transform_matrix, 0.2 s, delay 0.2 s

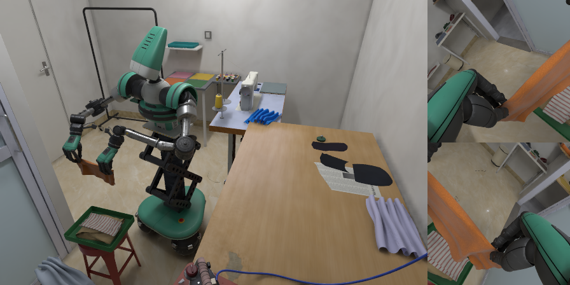R 514 -159 933, 1 1 -100, 91 41 2, 0, tips 14 35 125, 21 49 125, 4 50 126, -13 48 122, -28 49 110. L 489 61 934, 0 0 -100, -99 11 0, 0, tips 16 -36 125, 23 -51 126, 4 -51 127, -12 -47 122, -28 -49 110. Base. Camera 1070 1119 1731, -71 -49 -51, -56 83 -1
right matrix: -0.408 0.913 0.011 0.514 0.913 0.408 0.013 -0.159 0.008 0.015 -1.000 0.933; gripper: 0.000; thumb: 0.014 0.035 0.125; index: 0.021 0.049 0.125; middle: 0.004 0.050 0.126; ring: -0.013 0.048 0.122; little: -0.028 0.049 0.110
left matrix: -0.107 -0.994 0.002 0.489 -0.994 0.107 0.000 0.061 0.000 -0.002 -1.000 0.934; gripper: 0.000; thumb: 0.016 -0.036 0.125; index: 0.023 -0.051 0.126; middle: 0.004 -0.051 0.127; ring: -0.012 -0.047 0.122; little: -0.028 -0.049 0.110
base: 0.000 0.000 0.000

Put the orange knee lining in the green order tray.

right matrix: -0.408 0.913 0.011 0.513 0.913 0.408 0.010 -0.157 0.004 0.014 -1.000 0.933; thumb: 0.017 0.056 0.117; index: 0.020 0.037 0.121; middle: 0.005 0.045 0.123; ring: -0.013 0.047 0.122
left matrix: -0.107 -0.994 0.003 0.488 -0.994 0.107 -0.003 0.063 0.003 -0.003 -1.000 0.934; thumb: 0.017 -0.057 0.118; index: 0.020 -0.039 0.121; middle: 0.005 -0.042 0.123
base: -0.001 -0.021 -0.101
